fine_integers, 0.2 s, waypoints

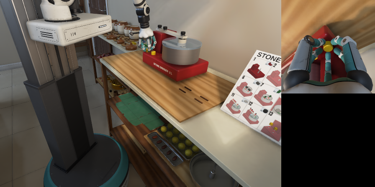R 208 544 960, 9 15 -98, 52 84 17, 35, tips 0 -25 146, 25 -7 147, 15 21 146, -15 20 146, -24 -8 146. Base. Camera 755 -560 1347, -41 75 -53, 88 48 0
20796,54369,96008,8392,29669,2601,3497,0,-2527,14604,2459,-726,14655,1494,2129,14620,-1478,2038,14619,-2397,-773,14616,0,0,0

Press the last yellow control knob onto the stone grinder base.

20849,54403,97598,8393,29669,2601,4536,0,-3176,14603,3008,-975,14654,1894,2579,14620,-1878,2588,14619,-2997,-973,14616,4,-1,0
